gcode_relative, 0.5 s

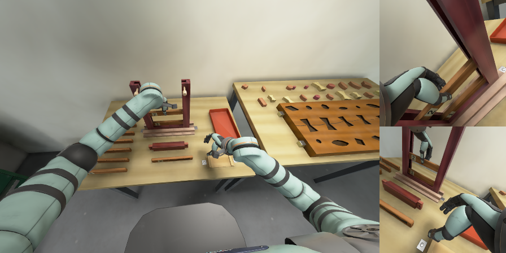R 400 -125 838, 1 39 -92, 100 -3 0, 49, tips 13 8 104, 18 70 106, 3 70 106. L 601 58 871, -4 -3 -100, -100 7 3, 7, tips 13 -31 105, 18 -51 104, 4 -50 102. Base. Camera 147 -9 1344, 59 -8 -80, -11 -99 2

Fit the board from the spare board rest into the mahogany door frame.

T1 G91 G1 X0.0 Y0.0 Z0.0 A0.0 B0.0 C0.0 S49.2
T2 G91 G1 X-0.2 Y-0.1 Z-48.5 A0.0 B0.0 C0.0 S0.0
